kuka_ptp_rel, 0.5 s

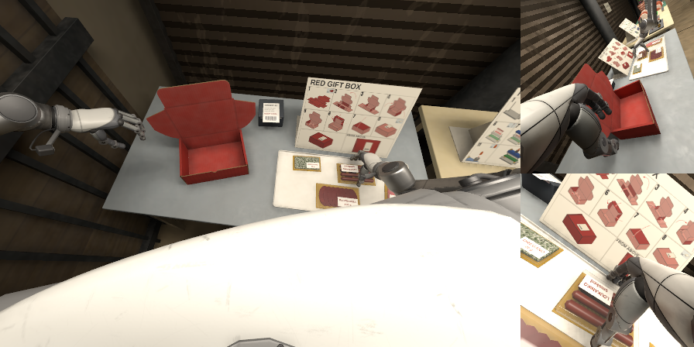R joints 2 77 -71 98 -32 -34 133, 372 -503 28, 3 3 -100, 95 -32 2, 104, tips 9 -11 132, 25 111 135, 6 111 135, -11 112 131. L joints 46 79 -61 114 111 -37 -45, 552 292 280, 4 -13 -99, -31 94 -14, 49, tips 13 -18 134, 25 -84 135, 6 -84 135, -12 -84 131. Torso joints 924. Base. Head -14 65. Camera 112 -15 800, 41 -10 -91, -24 -97 0

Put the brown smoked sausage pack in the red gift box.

R: PTP_REL {A1 -0.57, A2 -0.63, A3 0.33, A4 -0.62, A5 -0.74, A6 0.03, A7 0.28}
R: GRIP(103.0)
L: PTP_REL {A1 -0.04, A2 0.05, A3 0.02, A4 0.04, A5 0.03, A6 0.03, A7 -0.04}
L: GRIP(49.6)
